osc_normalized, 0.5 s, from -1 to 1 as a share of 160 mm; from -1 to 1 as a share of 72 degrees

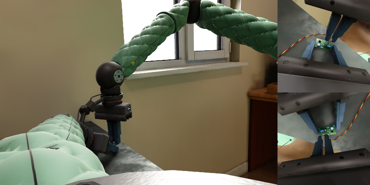R 774 -77 33, 0 0 -100, 98 -20 0, 7. L 794 -51 15, -16 -82 -56, -98 19 0, 49. Camera 546 520 293, 23 -96 -17, -97 -22 -6

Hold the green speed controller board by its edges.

[-0.001, -0.002, -0.037, 0.000, 0.000, 0.000, 1.00, 0.000, 0.000, 0.000, 0.000, 0.000, 0.000, 0.29]
